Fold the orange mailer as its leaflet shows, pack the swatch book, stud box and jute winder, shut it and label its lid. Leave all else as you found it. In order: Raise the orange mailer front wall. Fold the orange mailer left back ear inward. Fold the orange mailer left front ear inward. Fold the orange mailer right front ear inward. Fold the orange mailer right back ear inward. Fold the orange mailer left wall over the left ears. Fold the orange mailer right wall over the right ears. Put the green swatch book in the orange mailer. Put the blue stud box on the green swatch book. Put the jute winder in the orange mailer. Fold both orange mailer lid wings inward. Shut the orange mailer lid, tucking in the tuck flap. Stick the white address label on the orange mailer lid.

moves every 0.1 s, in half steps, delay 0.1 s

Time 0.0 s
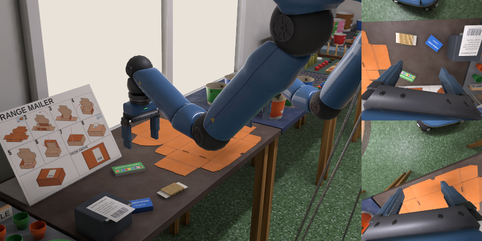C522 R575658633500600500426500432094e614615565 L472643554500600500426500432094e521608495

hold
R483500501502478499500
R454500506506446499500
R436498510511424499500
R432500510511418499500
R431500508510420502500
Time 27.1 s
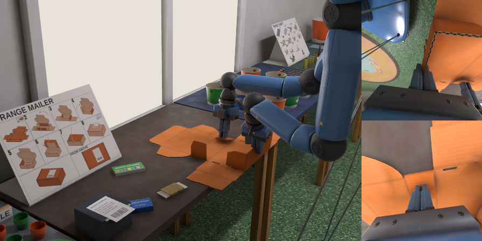C522 R547685662492599488584500445021e624619637 L574680615518593533417496556007e606631528

R517486527500500500540
R517492527500500500540
R516498525499502498540
R515504522500502500530
R515506513500500500500
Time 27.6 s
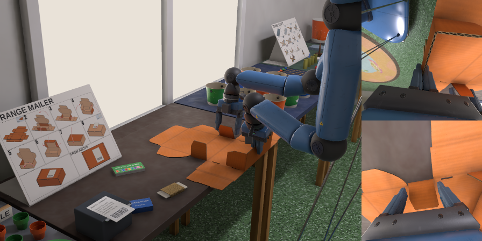C522 R552683669492599488583500445093e627619639 L574680615518593533417496556007e606631528

R516506501
R519502493
R523494487
R524478484 L498502501499498498500
R525468484 L497502504499494498500
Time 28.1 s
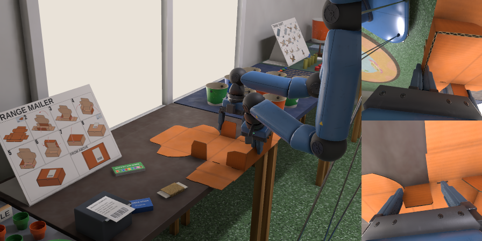C522 R557682667492599488584500445094e632622636 L574680615519593533418497556007e606631528

R527466483 L495500504
R528468480 L495500504501494502500
R532472478
R535478477
R539486475
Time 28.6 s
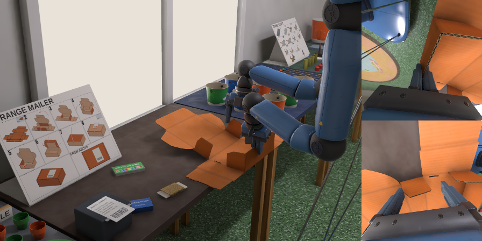C522 R564673663491599489583502445094e639626632 L574680615519593533417497556007e606631528

R541494474
R539500475
R539504475
R537508476497500493500
R535514477494500492468
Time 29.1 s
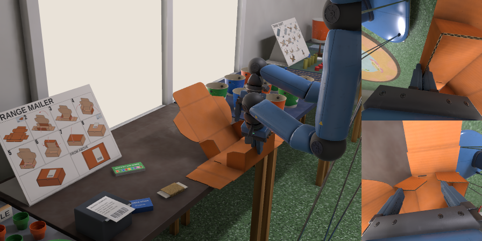C522 R573670657490599490584503445094e648629628 L574680615519593533417497556007e606631528

R529520482
R525522486
R515522491 L494502505
hold
R502512499497500495500
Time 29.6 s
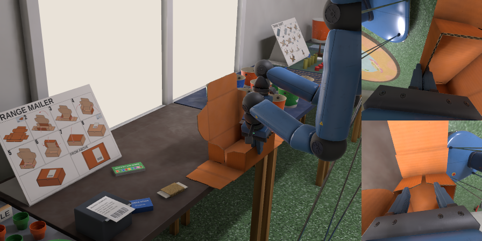C522 R578671654492599488584500445062e652630625 L574680615518593533417497556007e606631528

R500510500
hold
hold
R505514497496506497500
R510518493496510497500 L496502502500496500529
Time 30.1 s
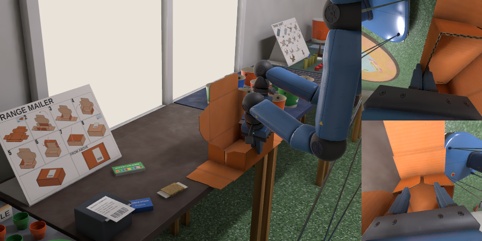C522 R578672654493599488583499444062e652630625 L574680615518593533417497555007e606631528

R508516494
hold
R504514498
hold
hold
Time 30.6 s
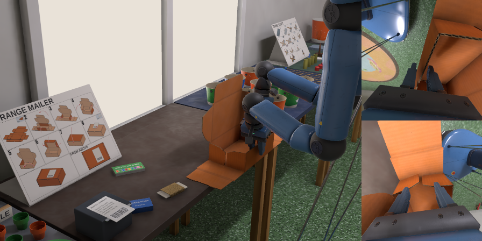C522 R578672653492599488581499442062e653630625 L574680615518593533416497554036e606631528

L500496500
L497478493497502499500
L496458486496506497500
L496448482498508496500
L493450475497506495464
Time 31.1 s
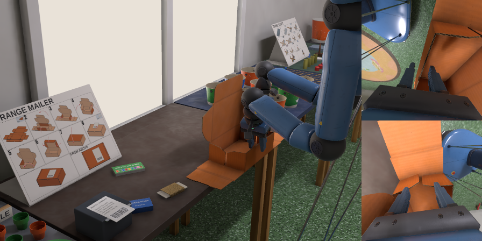C522 R578672653492599488581499442062e653630625 L573672612520593531418498557036e605631529

L477470442501492488500
L461492408505476482500
L455502395510456473500
L453502400512440464500
L449506405512434459500
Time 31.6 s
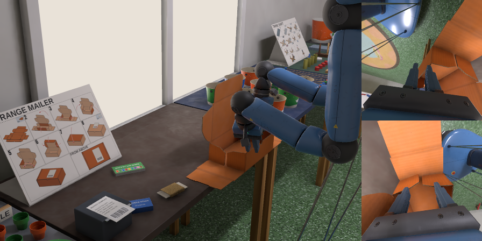C522 R579672653492599488581499442062e653630625 L563668590528585545406515531006e615631524

R504514498499500498500 L442510410512432459500
L433512410511430457500
L424514410513428456500
L421530416515426456500
L421552426514424454500
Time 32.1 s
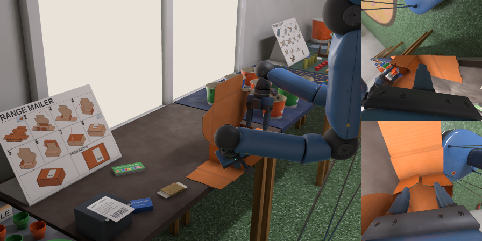C522 R579672653492599488581499442062e653630625 L544672566520567572419552474000e612631530

L430578449514424454500
L440602475514426454500
L459606506511444466500
L481592535502474486500
L503562554498492496500
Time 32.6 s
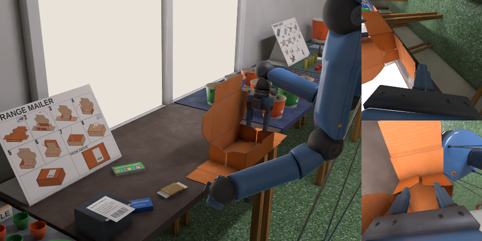C522 R579672653492599488581499442062e653630625 L531696562499555584462577449000e603631529

L519530560
L519488544499500498500
L505446515503500496500
L496422502505502496500
L499420507499508494500
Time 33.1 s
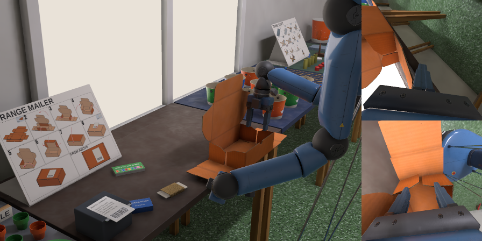C522 R579672653492599488581500442062e653630625 L534689571500554584464578450000e608631530

L494426520495514489500
L488434532491520486500
L493444537490522487500
L505454533490518489500
L512458530491516491500
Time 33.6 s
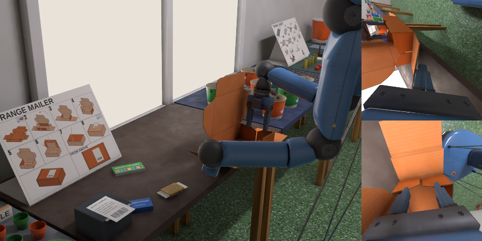C522 R579672653492599489581500442062e653630625 L533672578519560578464578449000e601631530

L516458530490514493530
L521460536487516495500
L528464546480518494540
L535474556474518497540
L539484559471518498540
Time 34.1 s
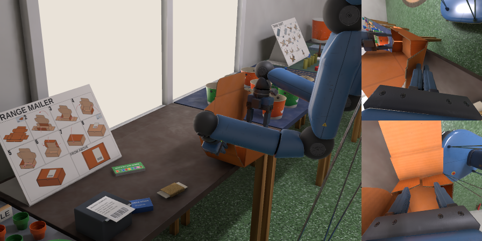C522 R579672653493599488581499442062e653630625 L540662589533571562458570442021e597631532

L530492546476514500532
L516498524487506500500
L506500508
R501514497
hold
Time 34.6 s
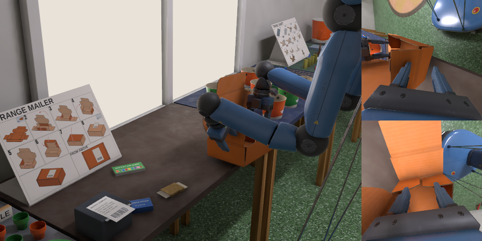C522 R579672653493599488581499442062e653630625 L545661595537578551455563437053e595631534

hold
L500500504498502501514
L511504519488502508500
L522510534479502516516
L527518538475502518500
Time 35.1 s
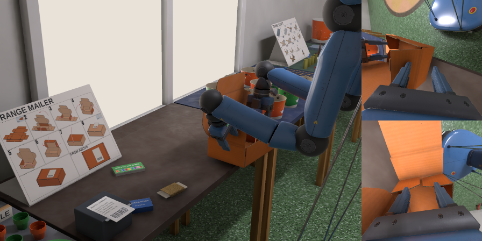C522 R579672653493599488581499442062e653630625 L547662598532584544450554433067e596631535

L526526536475502518500
L521538530474500519500
L515546522470500521500
L508550512470500521500
L499548503470500521495
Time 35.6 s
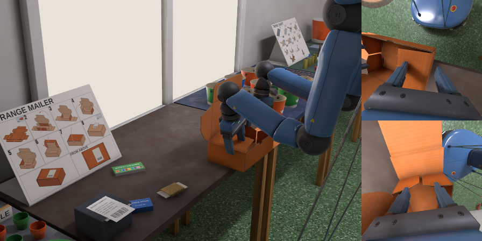C522 R578672653492599488581499442062e653630625 L552672605515597520442525423069e598631537

L491546491472500520500
L489544485475500518460
L492544488482500513460
L495544494488500508460
L496532497495500504460
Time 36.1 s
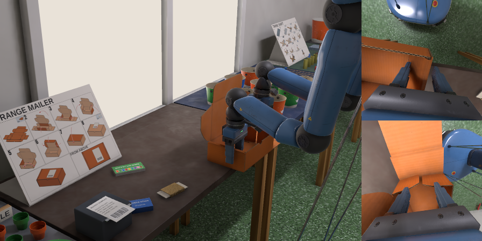C522 R579672653492599488581500442062e653630625 L550684602501600501440501420040e598631539

L497516499499500503468
hold
L500500500
L499498503
L499496503
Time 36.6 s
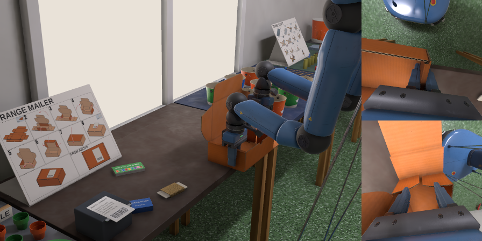C522 R579672653492599488581499442062e653630625 L550686602500600500440500420013e598631538

L499496503500500500495
L499496503
L499496503
hold
L501506502
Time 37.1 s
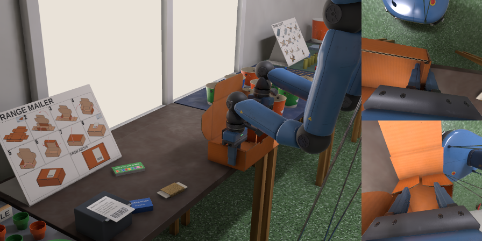C522 R579672653492599488581499442062e653630625 L550685602499600499440499420013e598631539

L500514500
L500520500
L498526501
L497534499
L499542498
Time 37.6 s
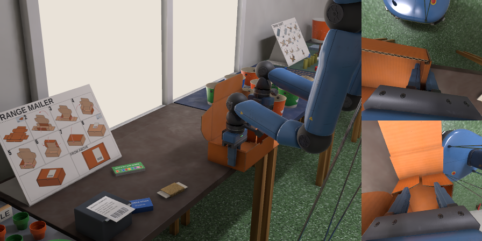C522 R579672653492599488581500442062e653630625 L550687602499600501440500420013e598630538

hold
L501534497
L502516499
L503502501
L503500501
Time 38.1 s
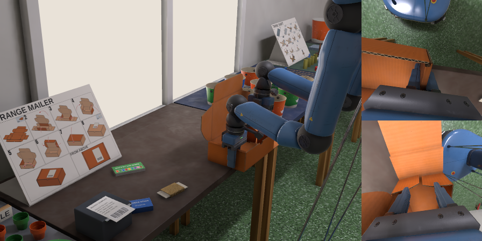C522 R579672653493599488581499442062e653630625 L550688602499600501440500420013e598631538

hold
hold
L503494501
L503490501
L501490502
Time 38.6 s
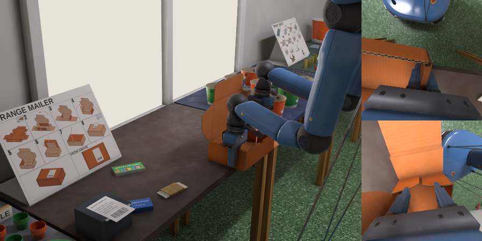C522 R579672653493599488581499442062e653630625 L550687602498600500440498420013e599631538

L501492502
L501492502
L500494500
L500504500
L499514498
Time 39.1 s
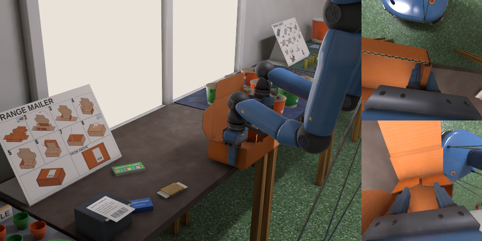C522 R579672653493599488581499442062e653630625 L550686602497600499440498420013e599631538

L499520498
L499522498
L499524498
L498532496
hold
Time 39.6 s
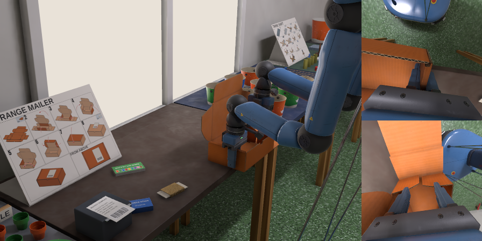C522 R579672653492599488581499442062e653630625 L550688602499600501440500420013e598630538

L498528496
L499514498
L503498501
L503496501
L501496502
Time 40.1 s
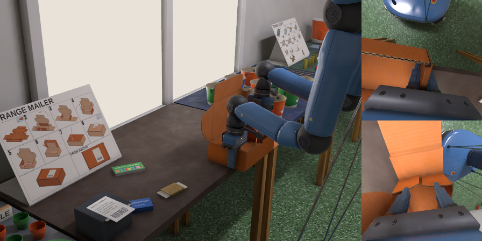C522 R579672653493599488581499442062e653630625 L550688602499600500441499420013e599631538

hold
hold
L501496502498502496510
L502494504500500496505
L502492504
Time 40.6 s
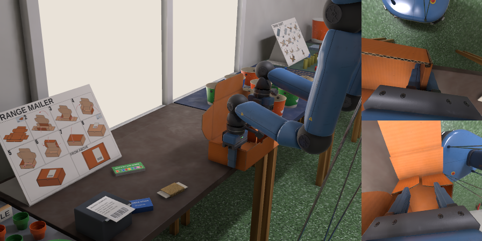C522 R579672653493599488581499442062e653630625 L550687602498600500441499420013e599631538

L502490504500500496500
L501490502
L500494500501498497479
L501502502
L500506504
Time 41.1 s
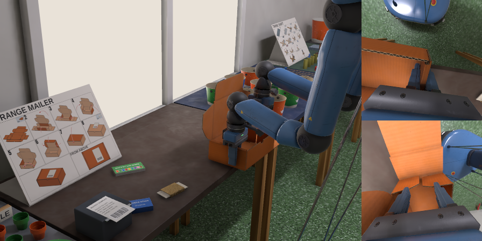C522 R579672653493599488581499442062e653630625 L551686602499600499441499419012e598631538

L500502504
L500498504
L500494504
L500494504
L500494504
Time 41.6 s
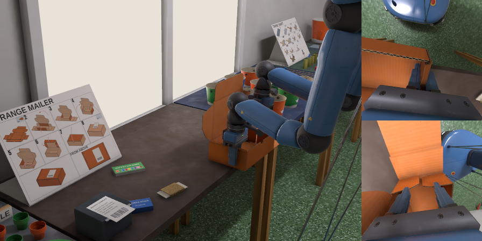C522 R579672653493599488581499442062e653630625 L551686602499600499441498419012e598631539

hold
L499504503
L499514503
L498520501
L498522501
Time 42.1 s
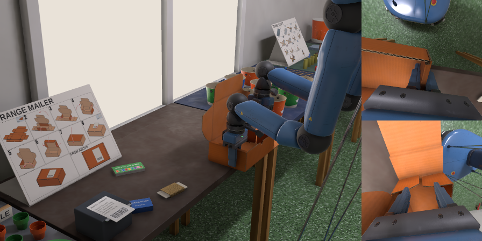C522 R579672653493599488581499442062e653630625 L550687602500600500441500419012e598631538

L497530499
L496538497
hold
L497536499
L500522500
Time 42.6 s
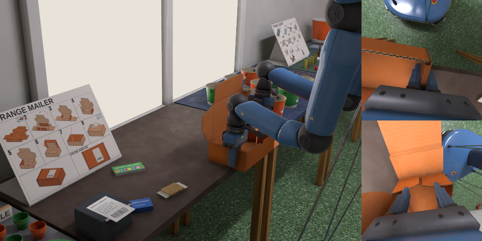C522 R579672653492599488581500442062e653630625 L550687602499600501441500419012e598631538

L502508504
L502506504
hold
L502504504
hold
L502504504499500498510
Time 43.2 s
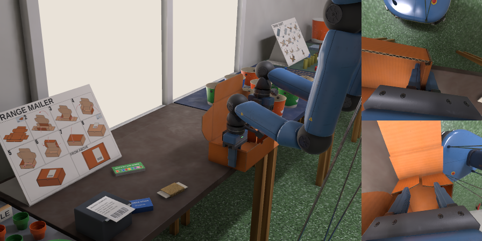C522 R579672653493599488581499442062e653630625 L550687602499600501441500419012e599631538

L502502504499500498506
L497498504500500500500
L482494513509500514500
L464492526521500530500
L454492530526500536500
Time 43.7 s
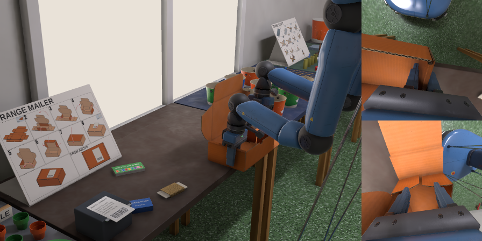C522 R579672653493599488581499442062e653630625 L547686605488599508441500419019e600631536

L455488532526500536500
R500514500499500498500 L455488532526500536500
L459488530526500536491
L475494518516500524500
L488500508
